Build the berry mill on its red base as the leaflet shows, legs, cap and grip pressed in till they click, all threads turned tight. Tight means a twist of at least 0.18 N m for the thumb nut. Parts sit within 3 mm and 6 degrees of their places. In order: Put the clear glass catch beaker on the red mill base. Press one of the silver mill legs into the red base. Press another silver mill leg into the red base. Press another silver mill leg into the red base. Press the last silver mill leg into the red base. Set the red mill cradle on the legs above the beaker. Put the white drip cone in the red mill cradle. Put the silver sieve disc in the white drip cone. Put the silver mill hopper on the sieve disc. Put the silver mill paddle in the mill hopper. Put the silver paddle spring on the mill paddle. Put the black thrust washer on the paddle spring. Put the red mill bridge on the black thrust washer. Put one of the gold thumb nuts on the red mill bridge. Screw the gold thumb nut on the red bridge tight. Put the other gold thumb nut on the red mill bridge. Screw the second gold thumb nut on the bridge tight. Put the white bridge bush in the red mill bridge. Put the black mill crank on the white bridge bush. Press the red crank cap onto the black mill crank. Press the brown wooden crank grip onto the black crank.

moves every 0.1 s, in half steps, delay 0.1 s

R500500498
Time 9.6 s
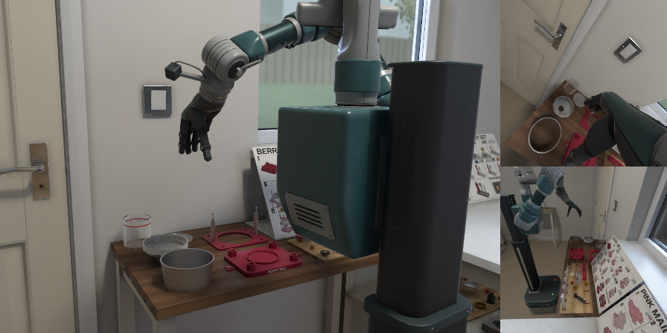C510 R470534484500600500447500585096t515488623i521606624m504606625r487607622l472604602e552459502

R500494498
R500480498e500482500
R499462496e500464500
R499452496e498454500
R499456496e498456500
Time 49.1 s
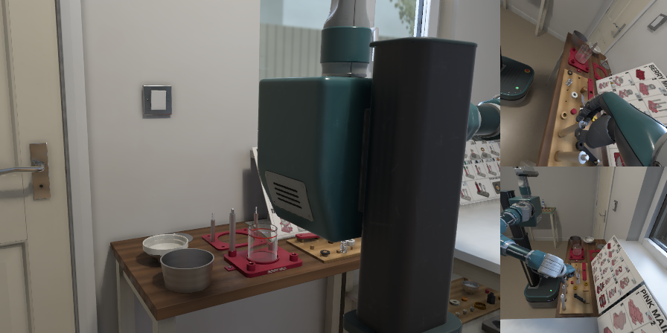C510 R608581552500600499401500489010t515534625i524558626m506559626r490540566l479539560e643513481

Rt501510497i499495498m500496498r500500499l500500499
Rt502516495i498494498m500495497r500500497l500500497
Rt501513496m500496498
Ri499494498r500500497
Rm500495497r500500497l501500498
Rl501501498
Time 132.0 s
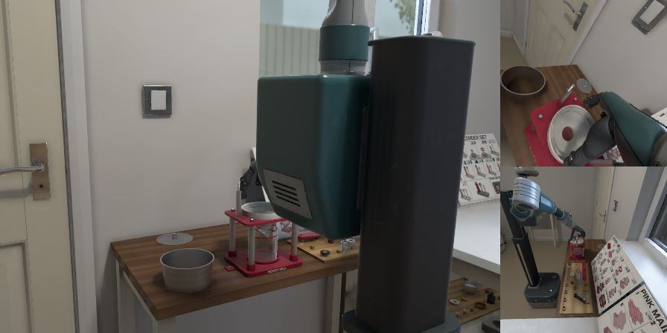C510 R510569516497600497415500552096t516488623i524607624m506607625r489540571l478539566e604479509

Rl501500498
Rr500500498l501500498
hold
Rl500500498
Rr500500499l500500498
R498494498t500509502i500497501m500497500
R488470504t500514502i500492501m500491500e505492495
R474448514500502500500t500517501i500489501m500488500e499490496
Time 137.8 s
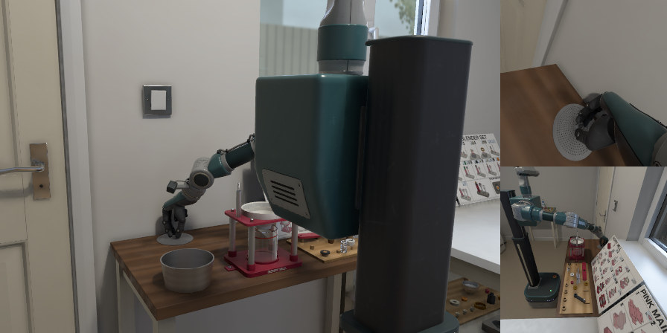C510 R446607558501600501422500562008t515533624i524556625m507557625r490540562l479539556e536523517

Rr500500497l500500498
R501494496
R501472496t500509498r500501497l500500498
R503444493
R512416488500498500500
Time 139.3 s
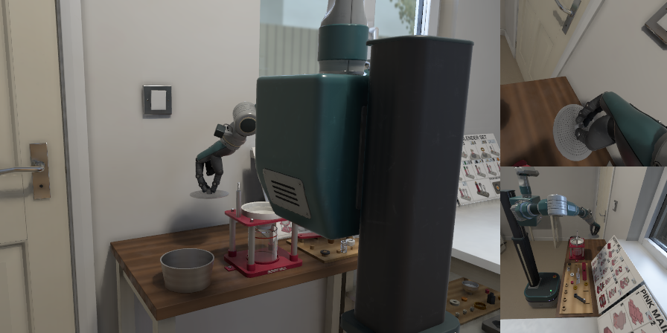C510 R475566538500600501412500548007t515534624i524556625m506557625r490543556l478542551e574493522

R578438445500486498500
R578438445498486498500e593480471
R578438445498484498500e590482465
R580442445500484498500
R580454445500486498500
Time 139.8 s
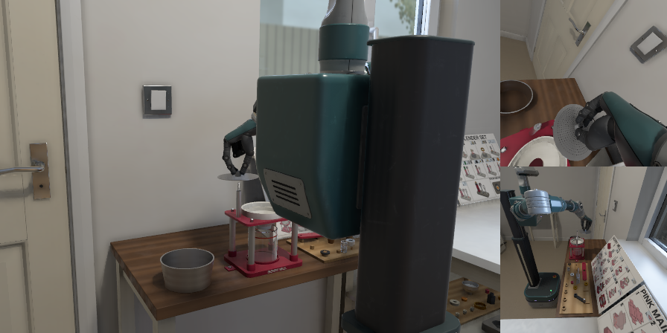C510 R495551525500600500407500536007t515534624i524556625m506557625r490543556l478542551e597487515

R573496448500486498500
R562540458498488498500
R538576474
R516586487e512534502
R501578494e495522509
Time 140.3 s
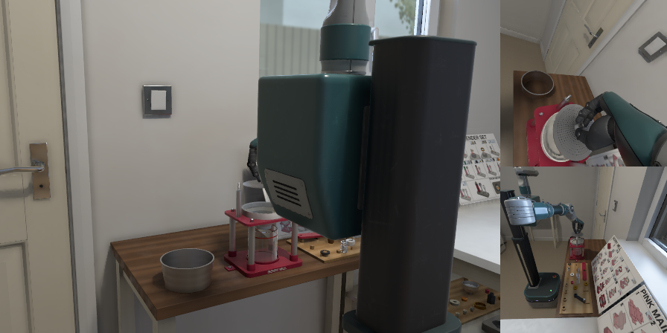C510 R510557516501600500404501528007t515534624i524556625m506557625r490543556l478542551e614494508

R497558496e491514507
R499532496e499514504
Re502508500
hold
Rm500493496
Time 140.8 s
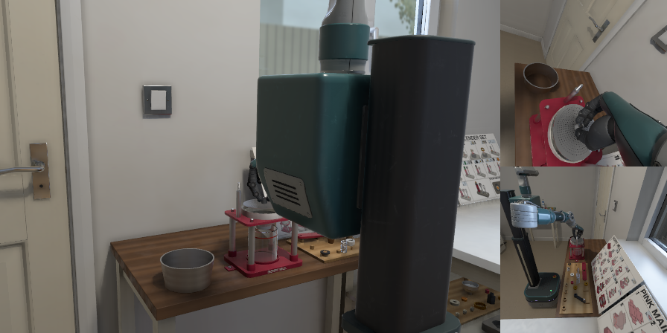C510 R510567515501600500404501528007t515534624i524556625m506557625r490543556l478542551e613498510

hold
hold
hold
R496506503
R495514505500498502500
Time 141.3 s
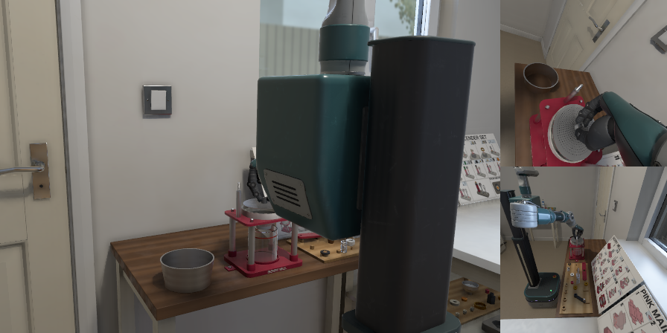C510 R510567515501600500404501528007t515534624i524555625m506557625r490543556l478542551e613497510

hold
R498506500
R500504498
R500508498
R499510496
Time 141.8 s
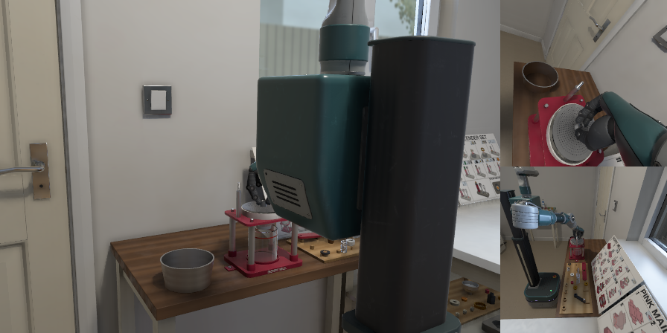C510 R510570516500600500404500527007t515534624i524555625m506557625r490543556l478542551e612499511

R500512498
R500512498
R498512498
hold
Rm499495498
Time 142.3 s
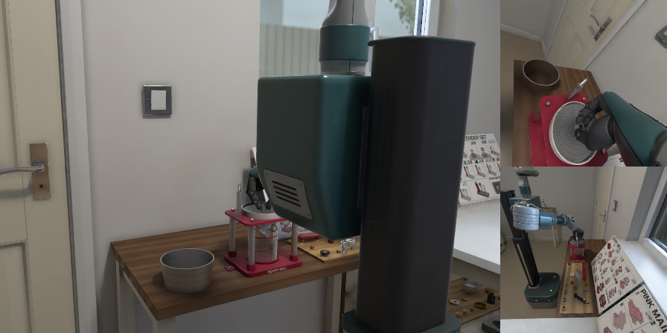C510 R510573516500600500404500527008t515533624i524555625m506556624r490543556l478542551e612500511

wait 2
Rt500507498i499497499m500497499
Rt500499500i500499500m501500500
Ri500501500m501501500
Rt500498500i500502500m500502500
Rt500498500i500503500m500503500
Rt500498500i500503500m500503500
Rt500494500i500509500m500508500r500500503l500499503
Rt500496500r500499504
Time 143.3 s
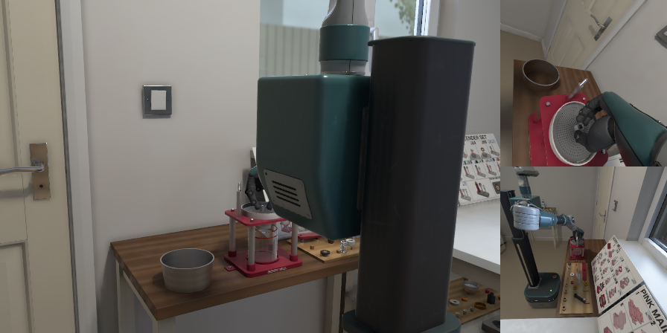C510 R510573516500600500404500527015t515529624i524559625m506560625r490543556l478542551e612500511

Rt500498500i500507500m500506500r500498507l501498506
hold
Rr500500504l500500503
Rr500500502l500500502
Rr500500502l500500502
Rl501499502
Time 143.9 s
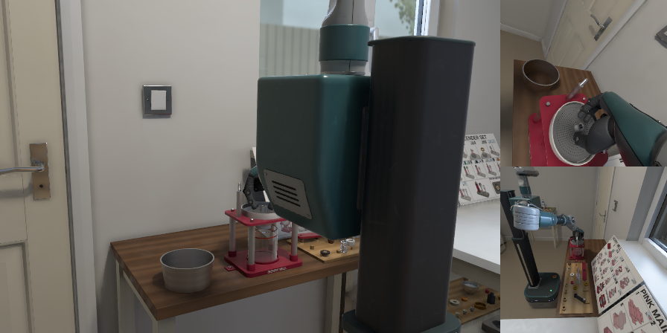C510 R510573516500600500404500527026t515526624i524567625m506567625r490541564l478540558e612500511

R500490498r500500502
R499472496
R499466496
R499478496
hold
hold
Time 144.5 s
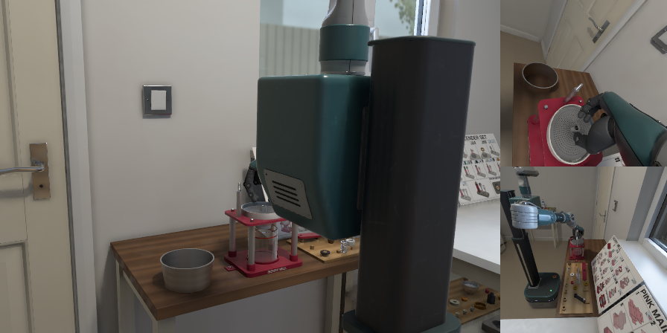C510 R510568516500600500404500527026t515526624i524567625m506567625r490541566l479539560e613498510

hold
Rt500493502i500510501m500505501r500499501
Rt498473501i500527499m500516501r500501514l500499505
Rt499456495i499546492m499541496r497525542l499507529
Rt500448483i498549483m498554485r496566545l494540545
Rt500461482i497534485r495588522l489578526
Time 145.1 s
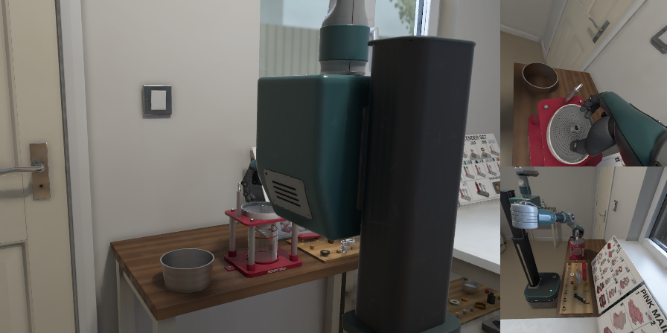C510 R510568516500600500404500527070t514503626i524593625m506584626r490542583l479537568e613498510

Rt500479486i498518489m498522489r500567498l488578497
Rt501493493i499508494m499510493r502532489l494549479
Rt501498497r502509494l501517485
R495496495t501503503i500497503m500498503r501499502l504500500
R477486483500498500500t500504504m500496504r500497504l503497503
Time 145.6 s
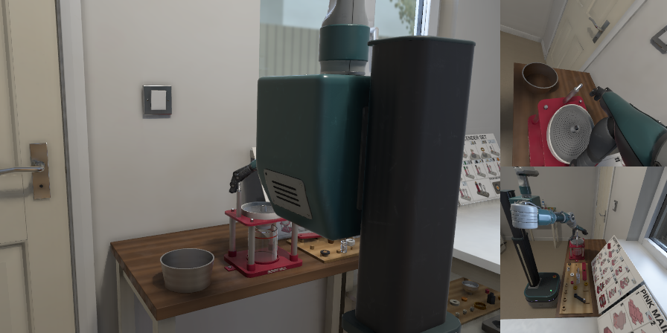C510 R510568516500600500404500527096t515464607i522629607m504629609r487629605l468623586e613498511

R456480466500496500500t500504504i500495504l502496504e458476519
R433494450500494500500i500499500m500499500r500496503l501499501
R419516438500494500500t500504502i499498501m500499500
R412530433500492500500t500502501i499500500m500501500r500498501
R410532433500492500500i500498502m500499501e386510536
